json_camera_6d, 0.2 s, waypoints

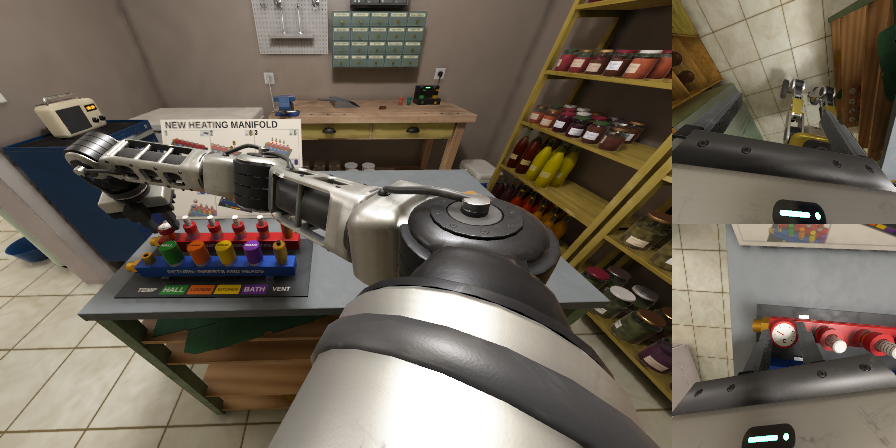R -419 5 548, -9 57 81, 95 -19 24, 35. L -358 206 -85, 0 78 62, 47 -55 69, 110. Base. Head -62 38. Camera 427, 0 -78 -62
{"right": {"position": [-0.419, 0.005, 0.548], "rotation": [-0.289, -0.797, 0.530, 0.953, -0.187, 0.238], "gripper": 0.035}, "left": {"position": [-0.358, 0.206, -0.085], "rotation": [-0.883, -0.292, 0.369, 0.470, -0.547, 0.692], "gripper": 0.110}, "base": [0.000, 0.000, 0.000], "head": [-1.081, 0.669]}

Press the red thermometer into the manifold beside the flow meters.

{"right": {"position": [-0.419, 0.003, 0.546], "rotation": [-0.293, -0.799, 0.524, 0.951, -0.190, 0.242], "gripper": 0.027}, "left": {"position": [-0.358, 0.206, -0.085], "rotation": [-0.882, -0.292, 0.368, 0.470, -0.547, 0.692], "gripper": 0.110}, "base": [0.000, 0.000, 0.000], "head": [-1.081, 0.669]}
